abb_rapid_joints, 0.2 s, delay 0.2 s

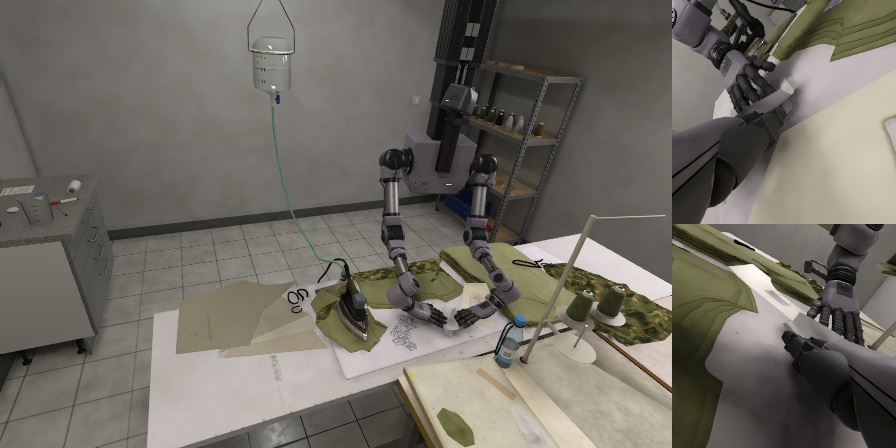R joints 25 -3 62 44 -90 -84, 484 -108 762, -13 16 -98, 7 99 15, 30, tips 56 104 74, 30 143 97, 5 155 100, -20 146 96, -44 123 85. L joints 20 -3 71 41 -79 -95, 526 114 764, 21 -11 -97, -2 99 -12, 29, tips 56 -104 74, 30 -143 97, 5 -153 102, -20 -145 98, -44 -123 85. Torso joints 504. Base. Camera 1617 -643 1890, -86 10 -50, 8 99 7
T_ROB_R: MoveAbsJ [24.8,-2.7,62.1,43.8,-90.5,-83.9], vmax, fine, tool0;
T_ROB_R: g_MoveTo 30.2;
T_ROB_R: Set_thumb [55.5,103.8,74.2];
T_ROB_R: Set_index [30.3,143.1,97.3];
T_ROB_R: Set_middle [5.0,155.0,100.0];
T_ROB_R: Set_ring [-20.3,146.2,95.7];
T_ROB_R: Set_little [-44.5,122.9,84.7];
T_ROB_L: MoveAbsJ [19.9,-3.3,70.8,41.0,-79.2,-95.0], vmax, fine, tool0;
T_ROB_L: g_MoveTo 29.1;
T_ROB_L: Set_thumb [55.6,-103.8,74.3];
T_ROB_L: Set_index [30.3,-143.2,96.6];
T_ROB_L: Set_middle [5.0,-152.6,102.0];
T_ROB_L: Set_ring [-20.1,-144.8,97.6];
T_ROB_L: Set_little [-44.5,-122.9,84.7];
Set_torso [503.8];
Set_base [0.0,0.0,0.0];

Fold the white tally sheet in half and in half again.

T_ROB_R: MoveAbsJ [25.5,-2.9,59.1,43.0,-88.9,-85.2], vmax, fine, tool0;
T_ROB_R: g_MoveTo 29.5;
T_ROB_R: Set_thumb [55.6,103.7,74.4];
T_ROB_R: Set_index [30.4,143.2,97.2];
T_ROB_R: Set_middle [5.0,152.6,102.6];
T_ROB_R: Set_ring [-20.0,143.3,98.9];
T_ROB_R: Set_little [-44.2,123.9,84.0];
T_ROB_L: MoveAbsJ [20.4,-2.7,71.6,40.7,-80.3,-94.5], vmax, fine, tool0;
T_ROB_L: g_MoveTo 26.9;
T_ROB_L: Set_index [29.3,-138.1,102.7];
T_ROB_L: Set_middle [5.0,-153.7,102.0];
T_ROB_L: Set_ring [-19.8,-144.3,98.1];
T_ROB_L: Set_little [-44.2,-123.9,84.0];
Set_base [0.2,-0.1,0.0];
